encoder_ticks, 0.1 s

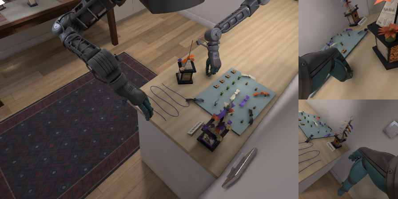R joints -24 56 23 122 76 -68 -26, 412 -385 1016, 1 0 -100, 78 63 0, 96, tips 15 -12 123, 21 106 124, 4 106 125, -13 107 122. L joints 12 62 -86 133 -23 -63 92, 227 158 817, -1 -7 -100, -99 15 0, 2, tips 15 -34 124, 16 -58 125, 6 -44 72, -10 -40 63. Torso joints 450. Base. Camera 815 -533 1612, -55 28 -79, 43 90 1
1777,2680,2309,3432,2910,1276,1754,96,15,-12,123,21,106,124,4,106,125,-13,107,122,2189,2759,1065,3558,1788,1335,3091,2,15,-34,124,16,-58,125,6,-44,72,-10,-40,63,450,0,0,2048

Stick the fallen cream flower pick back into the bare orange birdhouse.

1777,2680,2309,3432,2910,1276,1754,96,15,-12,123,21,106,124,4,106,125,-13,107,122,2197,2784,1073,3586,1817,1357,3087,0,15,-36,124,16,-55,125,6,-43,71,-10,-40,63,451,0,0,2048
